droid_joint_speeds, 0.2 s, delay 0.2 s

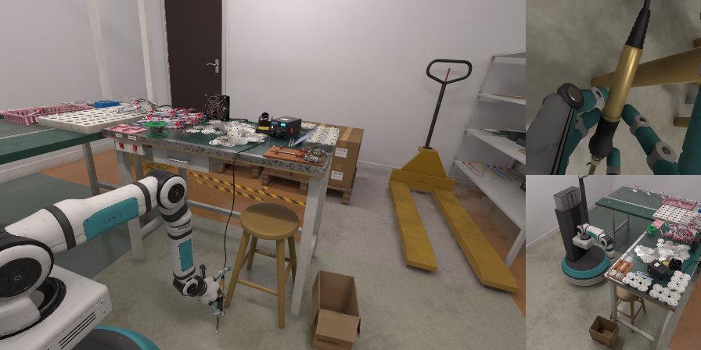R joints 11 82 96 11 -38 91, 613 -135 109, 60 -23 -77, -38 -92 -2, 57, tips 0 -23 149, 108 -35 132, 10 12 152, -42 58 147, -20 -8 148. Torso joints 226. Base. Camera -130 -543 1047, 87 29 -39, 34 -94 6

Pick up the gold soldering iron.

[-0.01, -0.04, 0.07, 0.00, -0.03, 0.01, 0.73, 0.000, 0.011, -0.005, 0.000, 0.000, 0.000, 0.000, 0.000, 0.000, 0.000, 0.000, 0.000, 0.006, 0.004, -0.004, 0.000, 0.000, 0.000, 0.00]
